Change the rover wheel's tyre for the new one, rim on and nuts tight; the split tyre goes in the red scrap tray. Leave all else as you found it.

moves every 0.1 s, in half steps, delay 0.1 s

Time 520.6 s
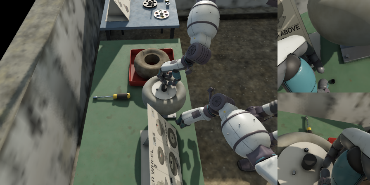C553 R529717427492599487420501560000t524546633i527570635m509555582e592625524 L554751387496599513597500523006t524461633i526423636m508446593e617672278

R502502492504606498500t501510495i501491495m500500498e455514385
R500502492504608498500e463526397
R500502492504602498500e471512403
R498502496504566498500e484492432
R498502498504526498500
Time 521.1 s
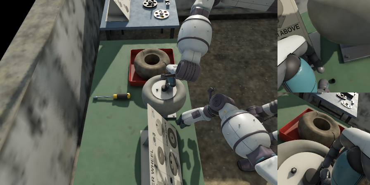C553 R530717426486599499502501600000t524546633i527570635m509555580e582629498 L554751387496599513597500523006t524461633i526423636m508446593e617673278

hold
hold
R498500500500500500500
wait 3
R500500500
hold
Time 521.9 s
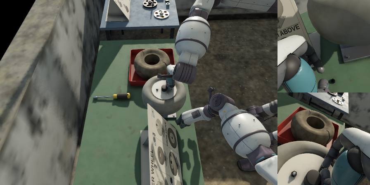C553 R530717426486599500507501600000t524546633i527570635m509555580e581628494 L554751387496599513597500523006t524461633i526423636m508446593e617672278

hold
hold
hold
R498502500t501506497i501496498e500492496
R498502502500492500500t500499500i500499500e502482500
R496502504500456500500i500501500e509472524
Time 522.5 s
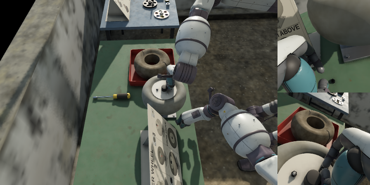C553 R530717426486599500506501600000t524546633i527570635m509555580e581627494 L554751387497599513597500523006t524461633i526423636m508446593e617672278

R496504508500416500500e520462559
R496502508498398500500t500498500i500502500e528458579
R498500508498394500500e535466593
R496500506498394502500t500497500i499503500e543472603
R496502506496394502500t500498500m500500502e549480607
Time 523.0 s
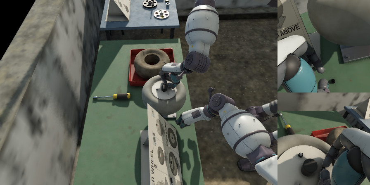C553 R529718427491599491431500573000t524544633i527572635m509555580e586618508 L554751387496599514597500523006t524461633i526423636m508446593e617672278

R496500502496394500500m500499507
R494498502496396502500e551494593
R496500502494406502500m500500507
R496498500494418500500t500501500m500500505e533486549
R494500500496432500500t500501500m500500505
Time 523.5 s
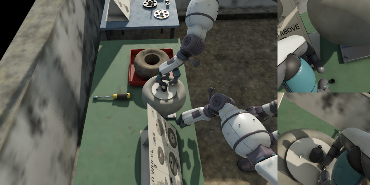C553 R528718427502599488401500487002t524542633i527574635m509555588e598614531 L554751387497599513597500523006t524461633i526423636m508446593e617672278

R494498500496462500500m500500502
Rm500500501
Rm500500501
hold
R500500500t500502500i500498500m500500502
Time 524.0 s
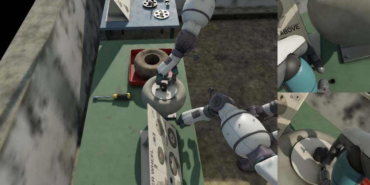C553 R527718427505599487407500464001t524543633i527574635m509554591e601611534 L554752387497599513597500523006t524461633i526423636m508446593e617672278

Rt500505500i500495500
Re502514510
R500500500500502500500t500504500i500499500e502526514
Rt500499499i500499499e502522512
Rt501503498i501495498m500500498
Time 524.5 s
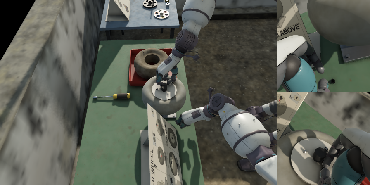C553 R528717427505599487406500465000t524547634i527572636m509554593e601614535 L554752387497599513597500523006t524461633i526423636m508446593e617672278

R500502500500502500500t501502498i501495498m500500496
R502502500
Rm500500496
Rt500504498i501495498m500500496
R504502500500510500500e500522508
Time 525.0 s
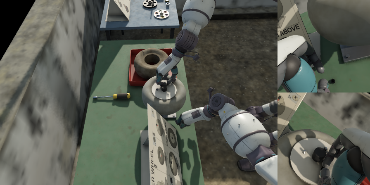C553 R527717427505599486406500466000t524546633i527571635m509554588e601615536 L554752387497599513597500523006t524461633i526423636m508446593e617672278

R506502500500542500500t500505498i501494497m500500497e494548508 Le500498500
R506504502500572500500m500500497
R506504500500590500500t501505497i501493496e467524455
R508502498502602498500t501506497m500501498
R506502496504606498500t501507497i501493497m500501498e445514407
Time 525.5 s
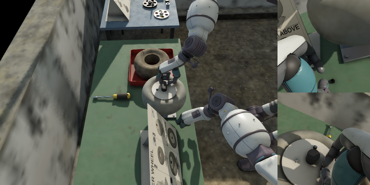C553 R528717428499599484401501512000t524547633i527571635m509554584e598623534 L554751387497599513597500523006t524461633i526423636m508446593e617672278

R506502494504606500500t501508496i501492496m500501498e445512395
R504502494504606500500m500500498e449512389
R502502492504608498500t502510495i502491496m500500498e455510387
R500502492504608498500e461528393
R500502492504604496500e469516399
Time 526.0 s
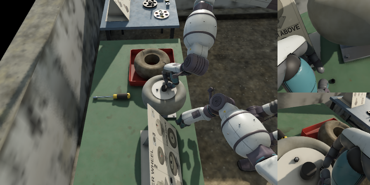C553 R529717427487599491457502590000t524546633i527569635m509555581e585627508 L554751387496599513597500523006t524461633i526423636m508446593e617672278

R498502494504570498500e482494426
R496502498504528498500i501492496m500500499
hold
hold
R498502500500500500500
